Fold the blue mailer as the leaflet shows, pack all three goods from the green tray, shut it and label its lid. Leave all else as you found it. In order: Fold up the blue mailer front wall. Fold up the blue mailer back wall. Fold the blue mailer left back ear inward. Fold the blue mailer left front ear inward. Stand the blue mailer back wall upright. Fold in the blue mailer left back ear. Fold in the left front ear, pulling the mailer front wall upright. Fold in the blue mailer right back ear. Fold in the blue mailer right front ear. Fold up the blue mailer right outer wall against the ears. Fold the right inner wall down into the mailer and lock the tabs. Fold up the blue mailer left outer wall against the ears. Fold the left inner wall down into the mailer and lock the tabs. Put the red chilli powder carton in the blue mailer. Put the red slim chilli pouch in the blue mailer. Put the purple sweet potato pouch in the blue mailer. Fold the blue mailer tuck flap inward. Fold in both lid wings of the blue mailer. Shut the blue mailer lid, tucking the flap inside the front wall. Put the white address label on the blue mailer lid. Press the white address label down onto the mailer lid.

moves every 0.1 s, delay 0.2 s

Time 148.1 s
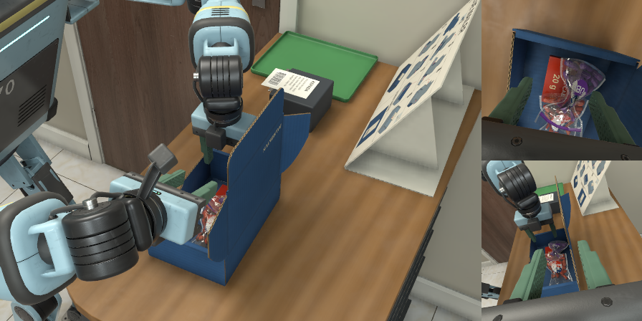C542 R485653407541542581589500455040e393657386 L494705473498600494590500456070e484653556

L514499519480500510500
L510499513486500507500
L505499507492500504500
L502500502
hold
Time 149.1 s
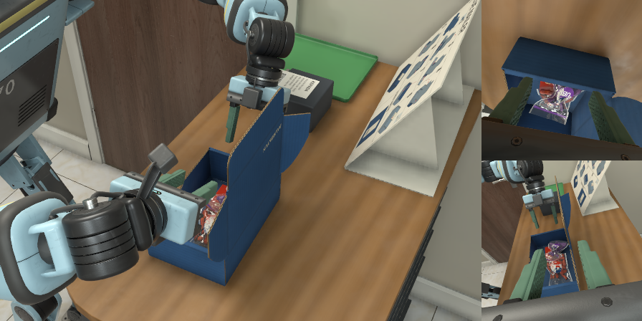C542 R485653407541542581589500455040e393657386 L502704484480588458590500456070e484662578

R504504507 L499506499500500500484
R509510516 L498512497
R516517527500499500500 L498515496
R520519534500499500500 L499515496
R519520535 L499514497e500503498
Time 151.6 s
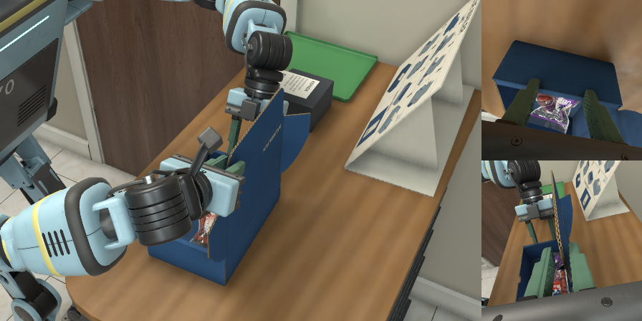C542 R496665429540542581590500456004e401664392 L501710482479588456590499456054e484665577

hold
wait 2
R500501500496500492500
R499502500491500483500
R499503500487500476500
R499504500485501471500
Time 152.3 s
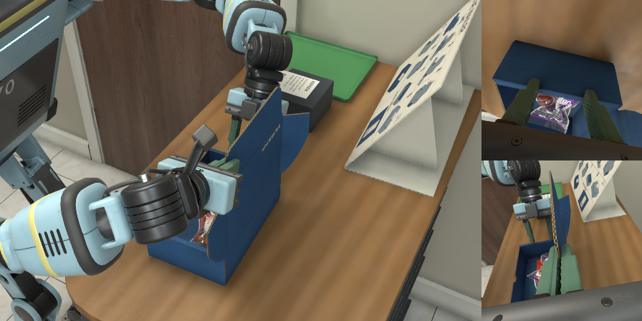C542 R496666429545541579589486457002e397667390 L501710482479588457590499456054e484665577

R499505500484501468500
R500506499484501467500
R501508499484501468500
R502508498484501467500
R503509498484501467500
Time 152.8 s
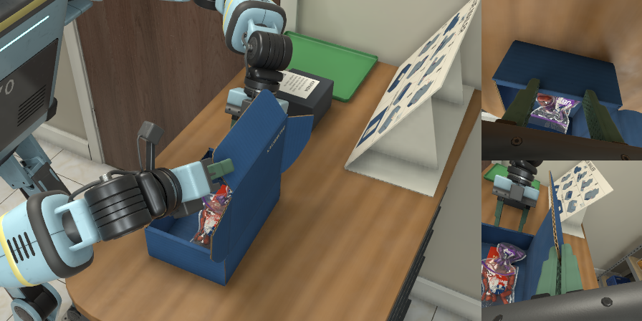C542 R494668430566530569563429470002e385679385 L501710482479588456590499456054e484665577

R504509497484501467500
R505509497484501468500 L499513499
R506509496485501468500
R506507496488502473500
R505504496492502481500 L499513500502501500500
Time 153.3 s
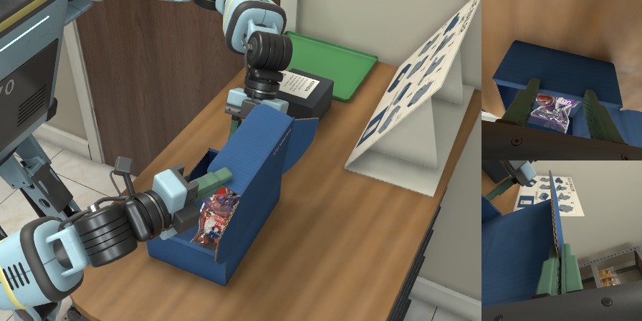C542 R495673430577505564510401496002e380696391 L501710482480588456590500457054e484665577

R502499498499502497500
R498494500507502513500
R495490502512501523500e495470477
R493490503515501528500
R494491503514500526500
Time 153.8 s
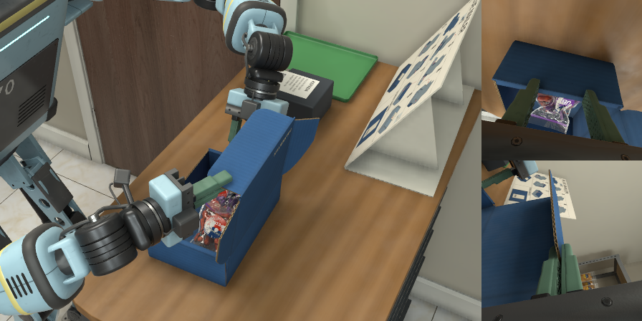C542 R493672430577508563516401493002e379693389 L501710481479588456590500457054e484665577

R496493502511500520500
R498496501506500511500
hold
hold
hold
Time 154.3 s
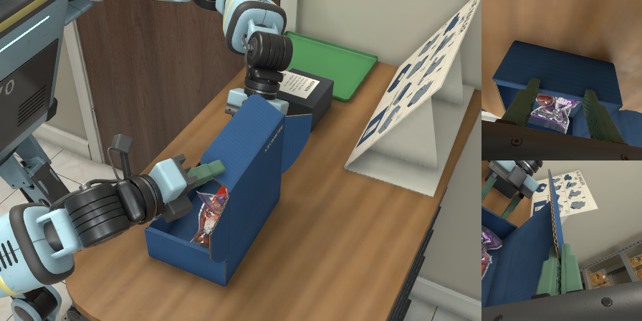C542 R491670431573522565545413479002e379683384 L501710481479587456590500457054e484665577

L501501499500500500500
hold
R501500500
hold
hold
L500500500500500500500
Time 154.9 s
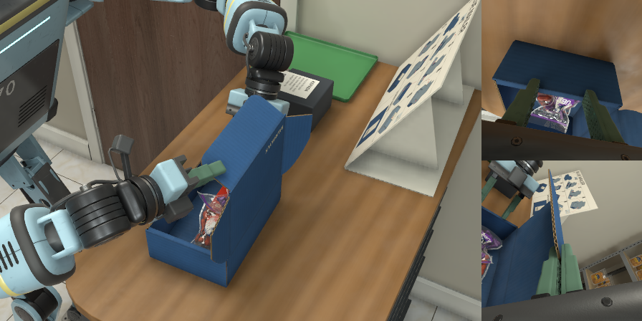C542 R491669431573522565545413479002e379683384 L501710481479587456590500457054e484665577

hold
hold
hold
R501500500501500499540 L500500500500500500526
R500500500501500499540
R500500500501500500540 L500501500
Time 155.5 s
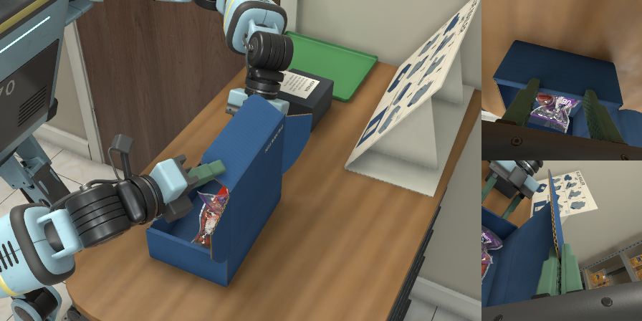C542 R491669431573521565545413479003e379684384 L501709481479587456590499457056e484665577

R500502500500500500529
R500501500
hold
hold
R493499494 L499504501501500500500
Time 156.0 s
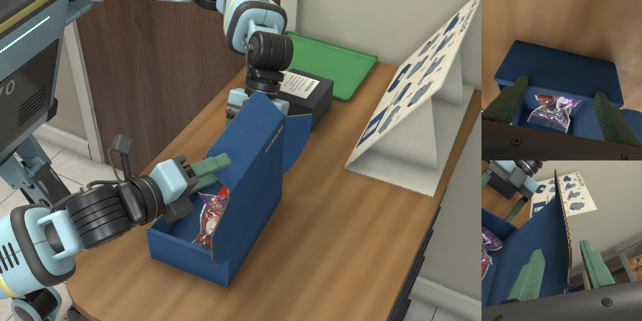C542 R491669431573521565544413479046e379684384 L501709481479587456590499457080e484665577

R484497486 L498507502502501500500
R478495477500502505500 L501499509
R478496472501503511500 L507488518500500501500
R485498473501505519500 L516477527497500502500
R494503475502508527500 L522476534496501502500
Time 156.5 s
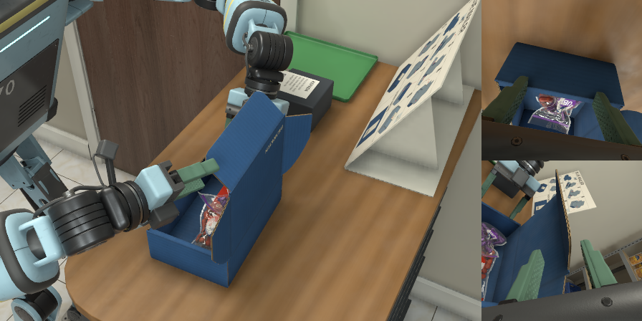C542 R484668423573525564548415478046e371680380 L502709484479588457590500456080e484664580

R499504475502509531500 L528473528498503502500
R499505475502509533500 L532468515500506501500
R499506476501510533500 L533462502501507500500
R500508479500509533500 L533462497502507499500
R505513487498507532500 L527463488503504498500
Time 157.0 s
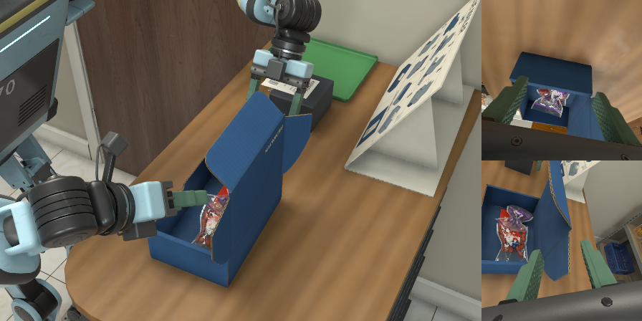C542 R481669408556562554583457463046e378664378 L518690496474586455586500450080e484657580

R510518495494505531500 L518468478503500498500
R511523503493503525500 L508484473503498498500
R510526508494502518500 L500502475502498498500
R509529511497501509500 L495518480
R508527513499500503500 L493526484
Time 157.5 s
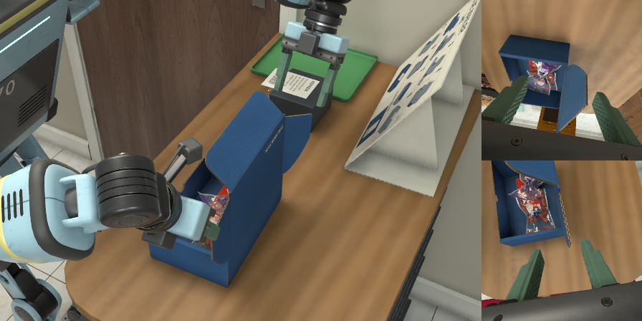C542 R484678405525586544590496457046e399653389 L526678487475588460585500448080e485648560

R506524511 L493525488
R504516508 L495517492
R502508504 L498509496
hold
hold
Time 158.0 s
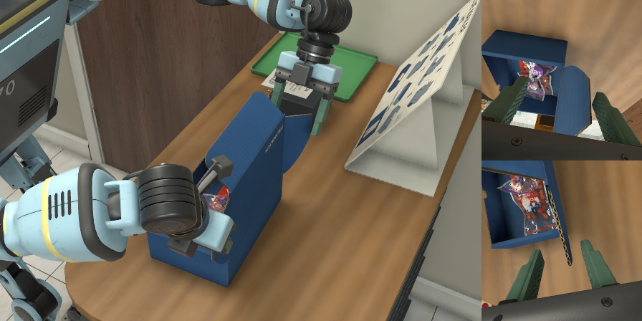C542 R488690410520588543590501457046e401658392 L523689480476588460586500448080e485653558

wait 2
R499500500
R499501501
hold
R500500500
hold
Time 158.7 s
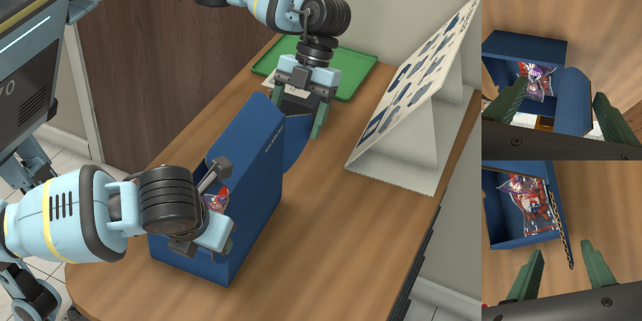C542 R487690411520588543590500457046e401658392 L523689480476588460586500448080e485653558

hold
R500500500500500500460 L499500500500500500460
R500500500500500500460 L499500500500500500460
R500500500500500500460 L500500500500500500460
L500500500500500500460
L500500500500500500460
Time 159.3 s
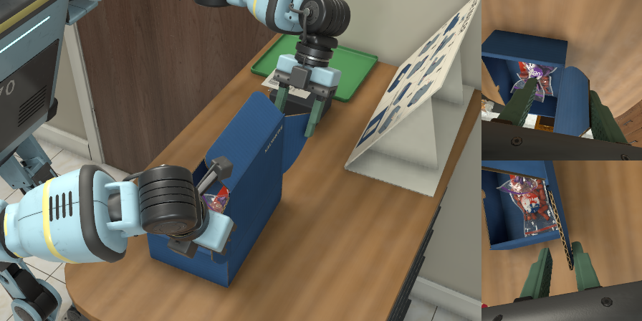C542 R487690411520588543590500457004e401658391 L523689480476588460586500448037e485653559

L500500500500500500470
hold
hold
hold
hold
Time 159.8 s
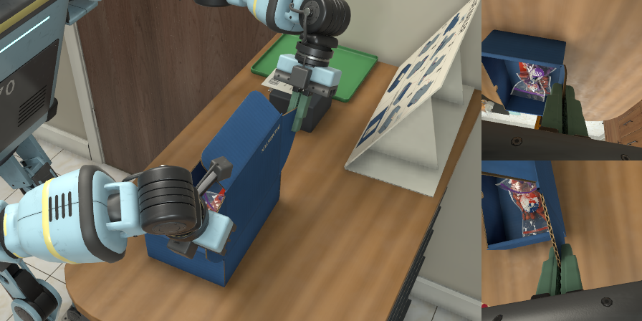C542 R487690411520588543590500457002e401658391 L523689480476588460586500448002e485653559

hold
hold
R500500501500501500500 L499500499500499500500
R499500502500504500500 L498500500500495500500
R497500503500508500500 L496500501500490500500
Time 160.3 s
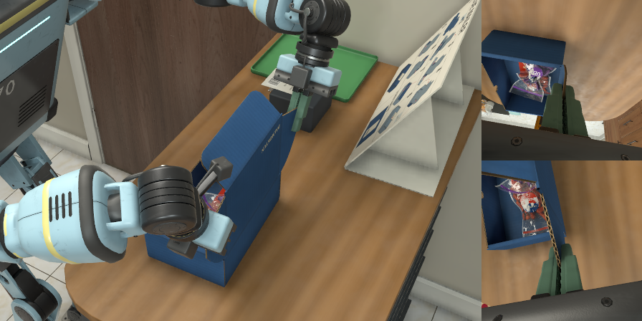C542 R487690411520588542590500456002e401658391 L523689480476588460586500449002e485653559

R495500504500513500500 L493501502500483500500
R494500505500517500500 L490500502500476500500e501499531
R494500507500521500500 L488500502500474500500e499496532
R494500508500524500500 L488500501500474500500
R494500509500526500500 L489500499500474500500
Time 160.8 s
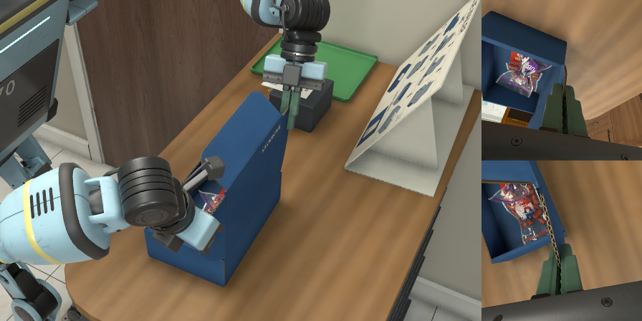C542 R485690412531588535575500434002e392660385 L519689482492588454598500482002e485653573

R494500510500526501500 L489500498500474500500
R495500511500527501500 L489500498500474500500
R496500511500527501500e497493498 L489500497500474499500
R497500511501527501500 L490499495500473499500
R498500511501527501500 L491499494500473500500
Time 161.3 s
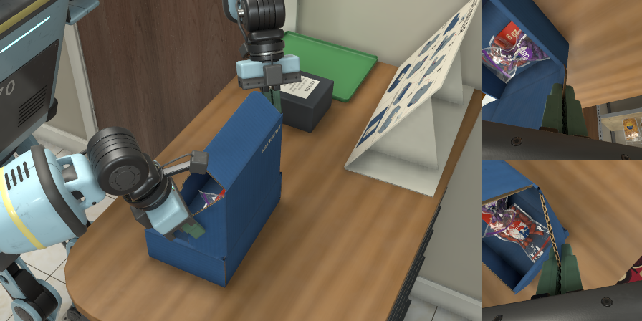C542 R481690417545588515533499406002e386659381 L513689481515588456595500532002e484650580

R499501512501526501500 L491500493500474499500
R500501512500526500500 L492499493499474498500
R500501512500527499500 L492499492499474498500
R500502512500526498500 L492500492498474497500e500491479
R498504512499524494500 L490502493495476493500e500495482
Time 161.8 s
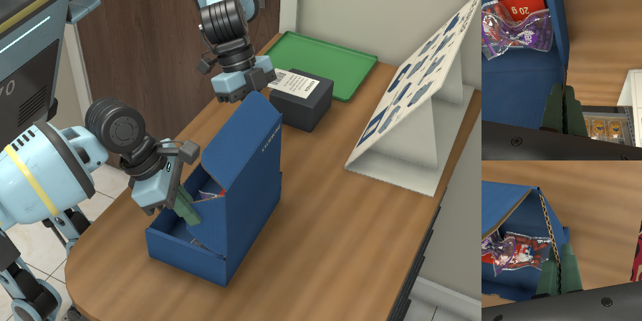C542 R481690424548587491483499402002e392657385 L507689478535588468567500574002e485647572

R496507512498521490500 L489504496493480489500e500501486
R492511511495515485500 L487509500491486484500
R489514509492508481500 L487512503489493480500
R487517506490503478500 L487515505488497477500
R488518505490501478500 L488515505489499477500
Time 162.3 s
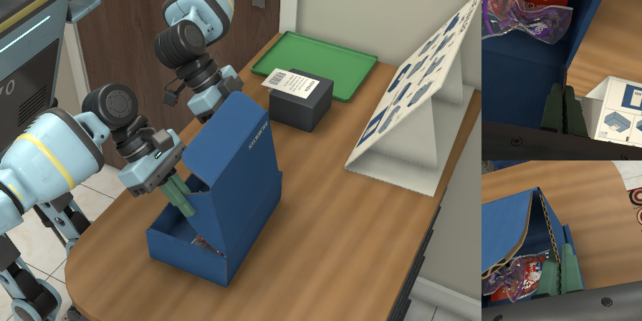C542 R478694430562571467452501412002e395661387 L501694477563573472540501592002e485649567

R490515504492500483500e495513499 L490512503491500482500
R494511504494500489500e504487500 L493507502493500488500e500511497
R498506502497500495500e506480501 L497502500496501494500
hold
hold
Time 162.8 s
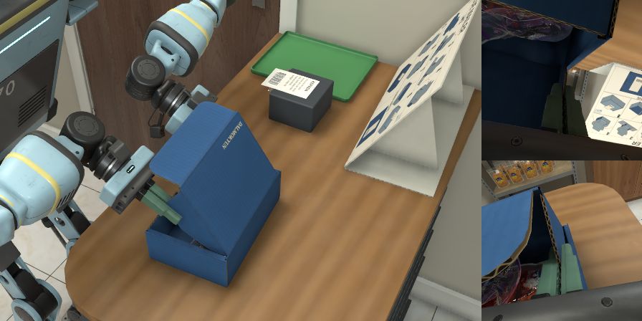C542 R473700432579546459453503412002e394663387 L496700479580548464539503592002e485657566

hold
hold
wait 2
R500500500500500500500
hold
hold
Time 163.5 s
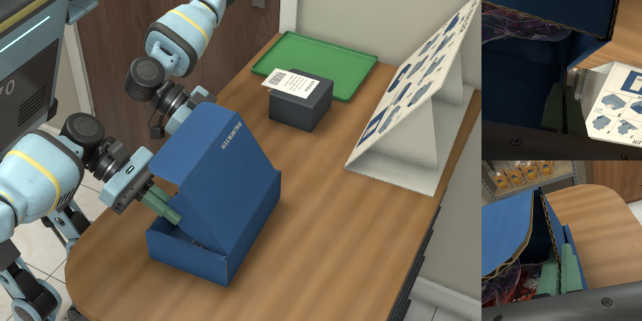C542 R473700432579546459452504412002e394662387 L496700479580547464539502592002e485657566

hold
R500500500500500500500
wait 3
R500501500500500500528
hold
hold
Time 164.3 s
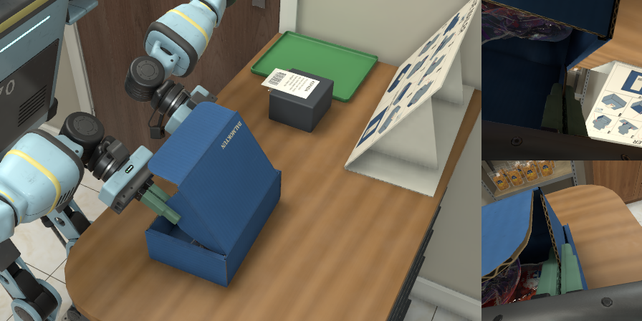C542 R473700432579546459452503412002e394662387 L496699479580547464540503592002e485657566

hold
R500499500
R495497502500499501500
R489494505
R482488507500498502500
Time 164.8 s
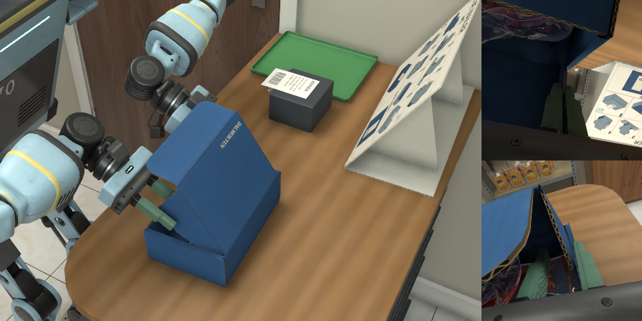C542 R472700432579546459452503412030e394662386 L496699479580548463540503591002e485656567

R476483508499495505500
R480482501499489511500e480476486
R488484492499484517500
R493484487498480521500
R494485486498479522500
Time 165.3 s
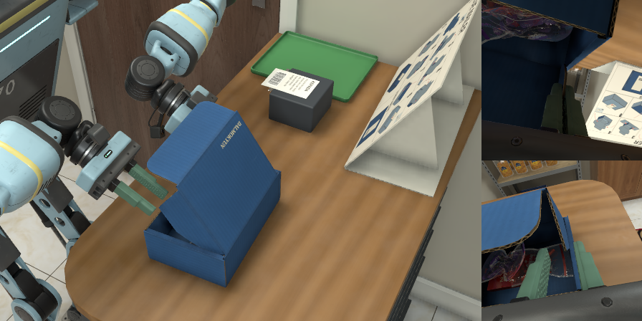C542 R463692434576556468464497407030e385653381 L496699479580547463540503592002e485656567

R493484486499480521500
R492484486499480521500
R493487488499482518500
R495490491499486514500
R497494495500492509500
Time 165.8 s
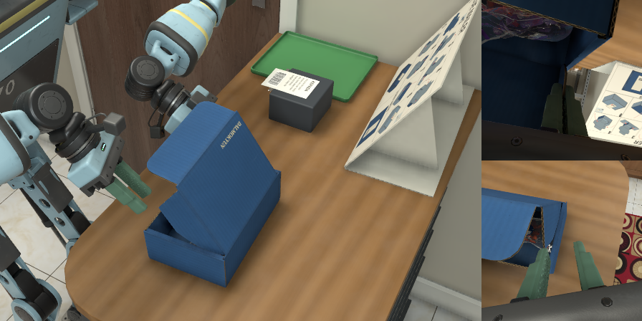C542 R459684426556582492504487401030e372641376 L496699479580547463540503592002e485656567

hold
hold
R499501500499500500500
hold
R501498501500498500540
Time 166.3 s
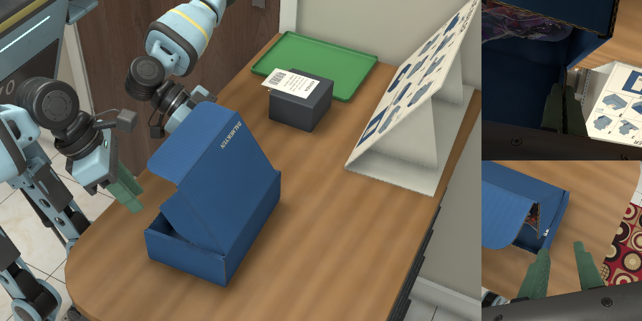C542 R458681424548588497515488402030e372640376 L496699479580547463540503592002e485656567

R504493503500492501540e500493501
R508486505499485502540e505493503
R512477508498476503528e510492505
R515473512498470504500
R518476518499470504500
